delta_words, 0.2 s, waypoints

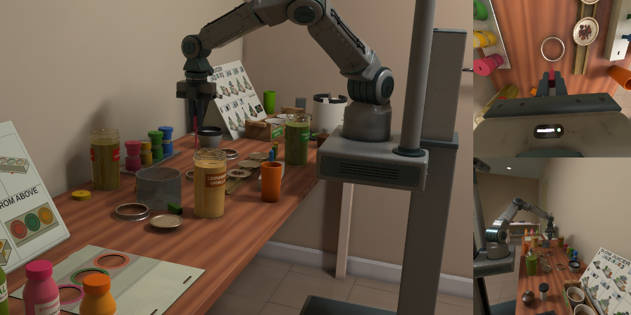R -111 384 1695, 0 100 0, 96 0 -29, 11. Base. Camera 569, 1 28 96, 100 -3 0

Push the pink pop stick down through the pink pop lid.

R left 51 up 7 away 17 cw 1 close 11 B500500500
